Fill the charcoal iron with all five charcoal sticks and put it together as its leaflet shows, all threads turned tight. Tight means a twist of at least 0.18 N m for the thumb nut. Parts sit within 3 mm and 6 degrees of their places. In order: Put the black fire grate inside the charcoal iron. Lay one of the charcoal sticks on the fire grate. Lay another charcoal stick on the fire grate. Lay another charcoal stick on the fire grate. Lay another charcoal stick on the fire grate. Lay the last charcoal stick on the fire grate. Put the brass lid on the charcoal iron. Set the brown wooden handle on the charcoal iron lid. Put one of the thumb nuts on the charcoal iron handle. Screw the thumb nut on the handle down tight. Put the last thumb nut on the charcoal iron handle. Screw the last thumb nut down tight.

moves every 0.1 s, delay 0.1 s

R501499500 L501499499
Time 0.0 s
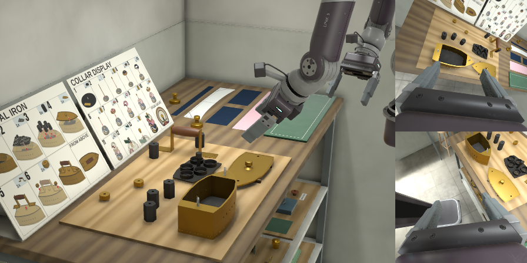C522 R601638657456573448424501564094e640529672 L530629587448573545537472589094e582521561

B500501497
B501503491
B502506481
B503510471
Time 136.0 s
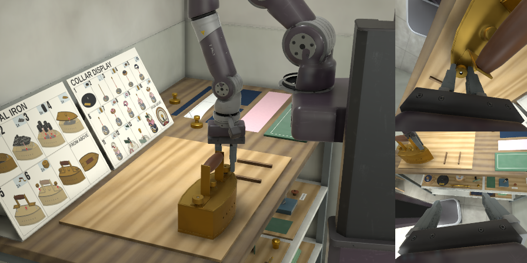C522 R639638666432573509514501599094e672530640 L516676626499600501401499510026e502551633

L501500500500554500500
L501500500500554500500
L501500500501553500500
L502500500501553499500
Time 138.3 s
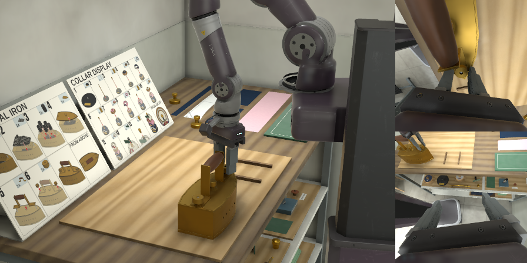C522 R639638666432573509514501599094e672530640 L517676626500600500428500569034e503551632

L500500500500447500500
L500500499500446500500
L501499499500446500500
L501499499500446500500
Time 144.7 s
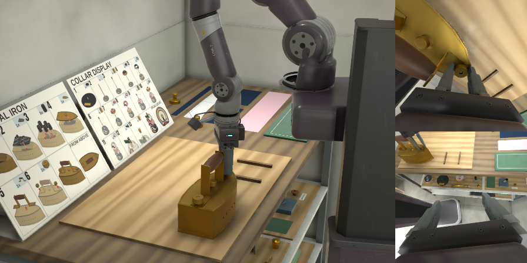C522 R639638666432573509514501599094e672530639 L517677626500600500479500598034e503551633

L501499499500447500500
L501499499500447500500
L501499500500446500500
L500499500500446500500
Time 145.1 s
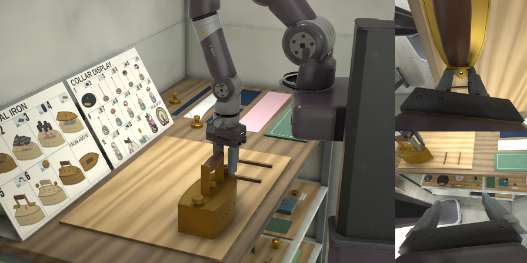C522 R639638666432573509514501599094e672530639 L517677626500600501416499554034e503552632

L500499499499447500500
L500499499499447500500
L501499499500447500500
Re500500499 L501500499500446500500e497501501
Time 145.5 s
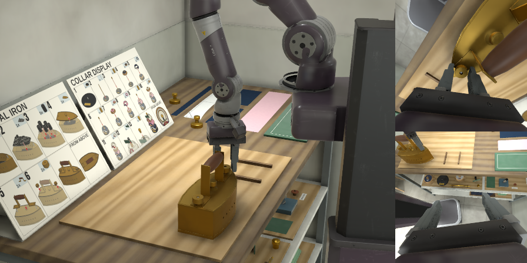C522 R639638666432573509514501599094e672530639 L516677627500600500403500476034e504551633

L500500499500447500500
L501499499500447500500
L501499499500447500500
L501499499500447500500
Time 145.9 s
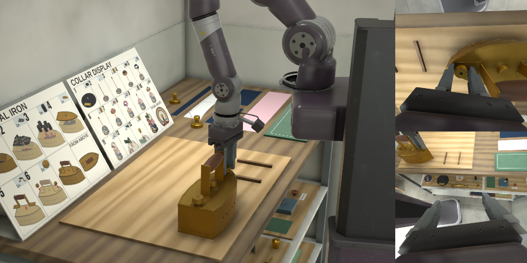C522 R639638666432573509514501599094e672530639 L516677626500600500451500413034e503552633

L500499499500447500500
L501499500500447500500
L501499500500446500500
L501499499500446500500
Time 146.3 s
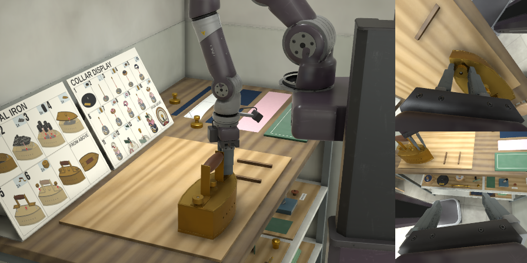C522 R639638666432573509514501599094e672530639 L517677626500600500528500404034e503552633

L501499499500447500500
L500500499500447500500
L500500499499446500500
L501499499499446500500
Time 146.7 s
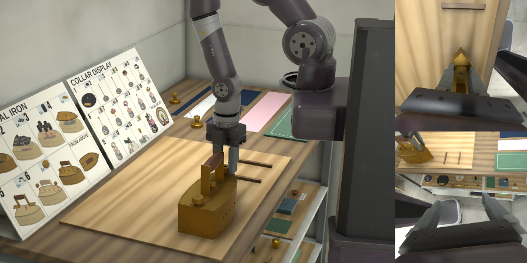C522 R639638666432573509514501599094e672530639 L516677626500600500589500454034e503552632

L501499500500447501500
L501499500500447501500
L501499499500449500500
Re500500499 L500499499500456500500e496501500
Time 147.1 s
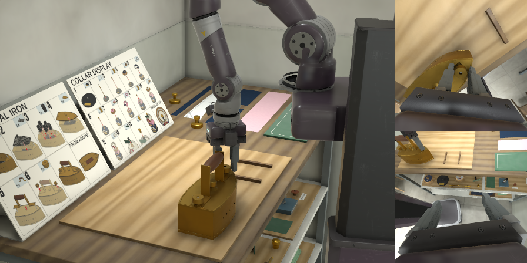C522 R639638666432573509514501599094e672530639 L517677627500600500594500533034e504551633

L500499499500465500500
L501499499500481500500
L501500499500494500500
hold
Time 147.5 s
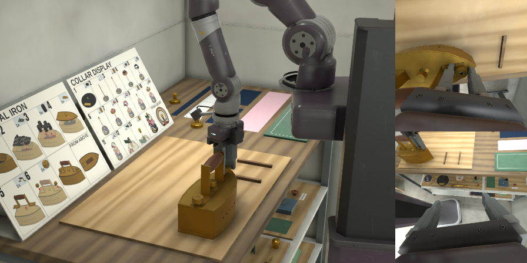C522 R639638666432573509514501599094e672530639 L516677626500600500566500575034e503552633

hold
L501499499500514500483
L501499499500529500500
L501499500500541500500
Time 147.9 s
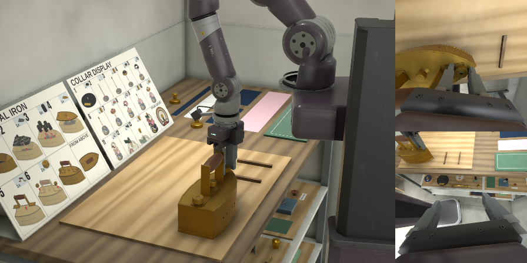C522 R639638666432573509514501599094e672530639 L517677626500600500571500570033e503552633

L501499500501549500500
L501499500501552500500
L501499500501553500500
L501499500501553500500
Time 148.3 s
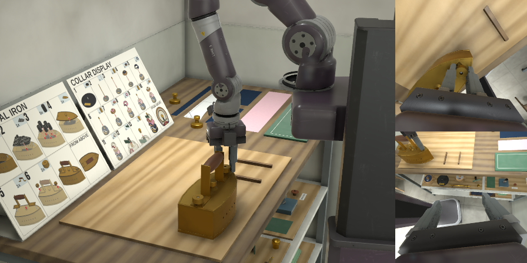C522 R639638666432573509514501599094e672530639 L516677626500600500600500508026e503552633

L501499500501554500500
L501499500501554500500
L501499500501553500500
L501499500501554500500
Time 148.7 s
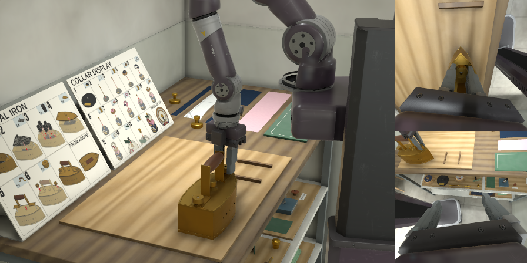C522 R639638666432573509514501599094e672530639 L516677626500600500575500434026e503552633

L501499500501554499500
L501499500501553499500
L501499499501553500500
L501499499501553500500
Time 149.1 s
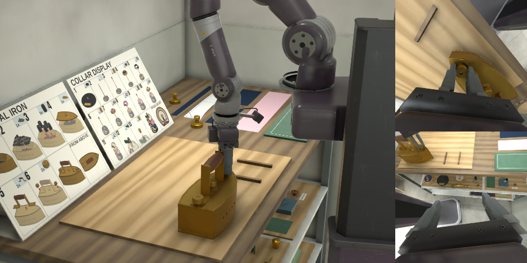C522 R639638666432573509514501599094e672530639 L516677626500600500504500400026e504552633

L501499499500554500500
L501499499500554500500
L501499499500553499500
L501499499500553499500
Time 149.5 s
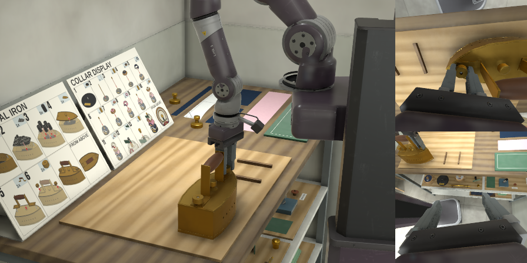C522 R639638666432573509514501599094e672530639 L516677627499600500430499428026e504552633

L501499499501553500500
L501499499501554500500
L501499499500553499500
L501499499500553500500
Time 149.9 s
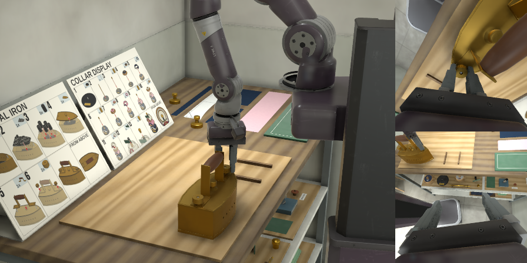C522 R639638666432573509514501599094e672530639 L516677627499600501400499501026e504552632

L501499499500554500500
L501499499500553500500
L501499499500553500500
L501499499500554499500
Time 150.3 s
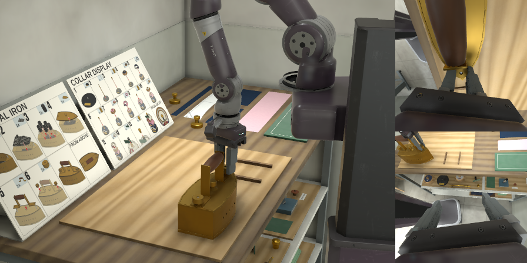C522 R639638666432573509514501599094e672530639 L517677627499600500431499573026e504552632

L501499499500552499500
L501499499500544500500
L501499499501535500500
L501499499500519500500
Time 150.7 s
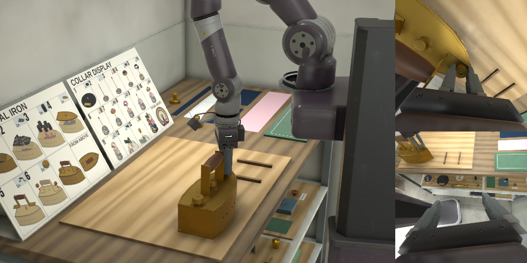C522 R639638666432573509514501599094e672530639 L517677626500600500500500600026e504552632

L501499499500507500500
hold
hold
L501499500500487500510
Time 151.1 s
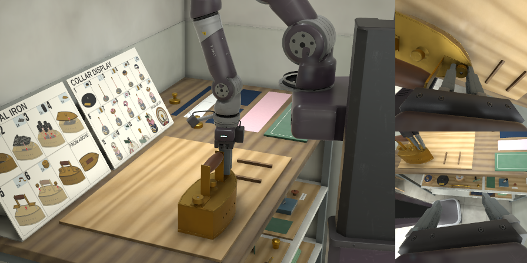C522 R639638666432573509514501599094e672530639 L517677626500600500517500598026e504552632

L501499500500472500508
L500499499500460500500
L500499499500453500500
L500499499500450500500
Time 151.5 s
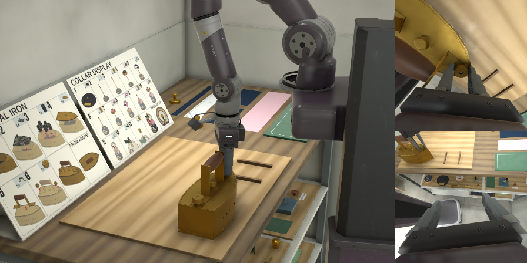C522 R639638666432573509514501599094e672530639 L517677626500600500481500598034e504552632

L501500499500449500500
L501500500500448500500
L501499500500449500500
L500499499500449500500
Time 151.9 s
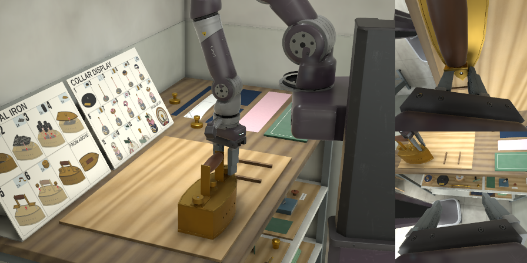C522 R639638666432573509514501599094e672530639 L517677626500600501418500557034e504552632

L500499499500448500500
L501499499500449500500
L501499499499449500500
L501499499499449500500
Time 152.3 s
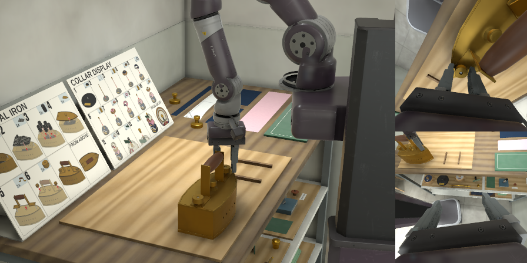C522 R639638666432573509514501599094e672530639 L516677626499600501401500483034e504552632

L501499499500449500500
L500499499500449500500
L500500499500449500500
L501500500500449500500
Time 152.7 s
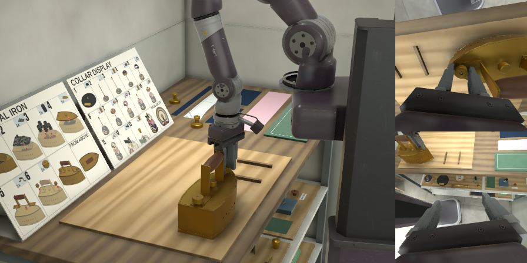C522 R639638666432573509514501599094e672530639 L517677626500600500442500419034e505551632

L501499500500449500500
L500499499500449500500
L500499499500449500500
L501499499500449501500
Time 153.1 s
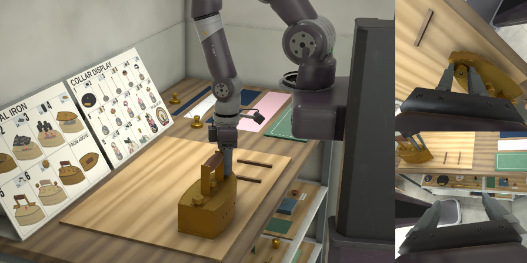C522 R639638666432573509514501599094e672530639 L516677626500600500515500401034e505552632

L501499499500449501500
L501499499500449500500
L500499500500449500500
L500499500500448500500
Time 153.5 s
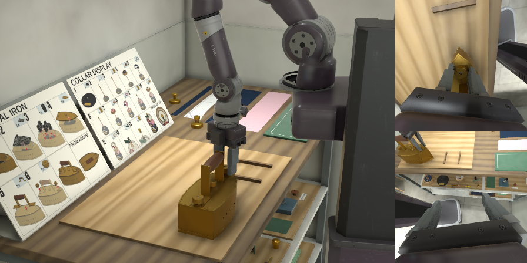C522 R639638666432573509514501599094e672530639 L517677626500600500579500439034e505551632

L501499499500449500500
L501499499500449500500
L501500499500451500500
L501500499500457500500
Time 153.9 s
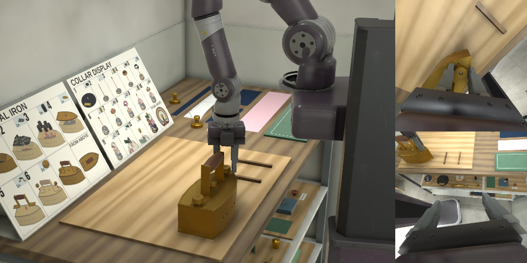C522 R639638666432573509514501599094e672530639 L517677626500600500599500513034e505551632

L501499499500467500500
L501499499500482500500
L500499500500494500500
hold
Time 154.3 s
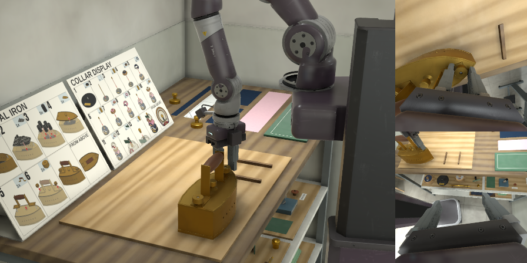C522 R639638666432573509514501599094e672530639 L517677626500600500581499558034e505551631

hold
L501499499500513501483
L501499499500528500500
L501499499500540500500
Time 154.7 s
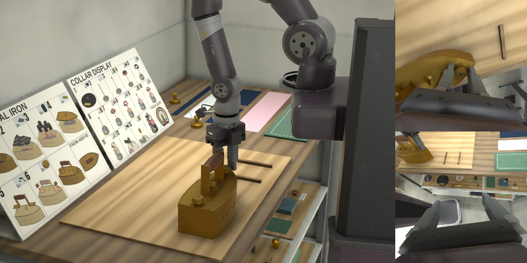C522 R639638666432573509514501599094e672530639 L516677627500600500585500553027e505551632

L501499499500548500500
L501499499500551500500
L501499499501551500500
L501499499501552500500
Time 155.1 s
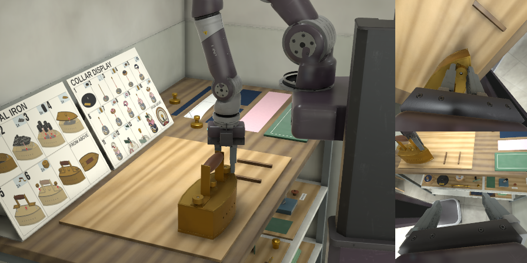C522 R639638666432573509514501599094e672530639 L516677627500600500599500488027e506551632

L501499499500552500500
L501499499500552500500
L501499499500552500500
L500499499500552500500
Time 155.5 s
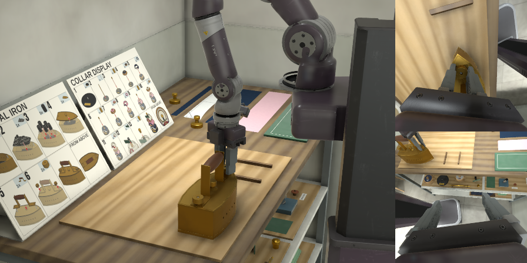C522 R639638666432573509514501599094e672530639 L517677627499600500562500421027e506551632

L500499499500552500500
L500499499500552500500
L500499499500551499500
L500499499500552499500
